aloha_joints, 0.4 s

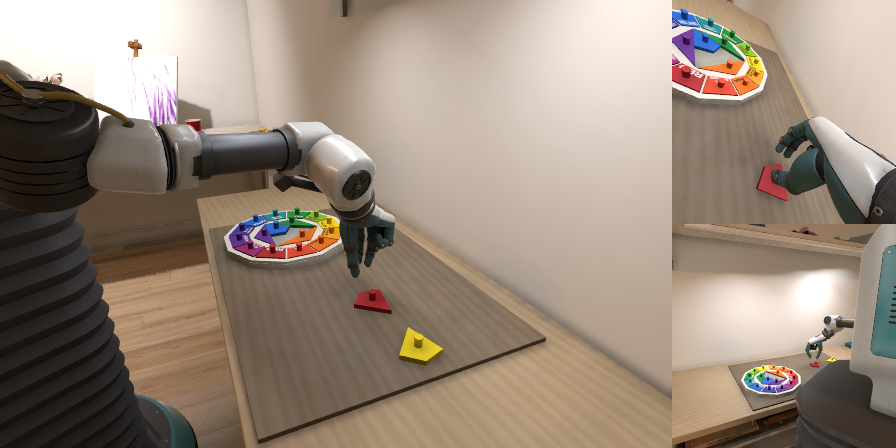R joints 1 62 78 83 -52 -35, 422 -570 77, 1 0 -100, 96 29 1, 23, tips 15 27 125, 24 66 126, 6 66 126, -10 40 66, -21 39 59. Torso joints 357. Base. Camera -52 -928 407, 70 60 -39, 64 -76 -3
[0.026, 1.079, 1.365, 1.446, -0.905, -0.615, 0.24, 0.015, 0.027, 0.125, 0.024, 0.066, 0.126, 0.006, 0.066, 0.126, -0.010, 0.040, 0.066, -0.021, 0.039, 0.059, 0.357, 0.000, 0.000, 0.000]

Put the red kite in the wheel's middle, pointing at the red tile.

[0.120, 1.039, 1.184, 1.484, -0.957, -0.784, 0.24, 0.015, 0.027, 0.125, 0.024, 0.066, 0.126, 0.006, 0.066, 0.126, -0.010, 0.040, 0.066, -0.022, 0.039, 0.059, 0.357, 0.000, 0.000, 0.000]
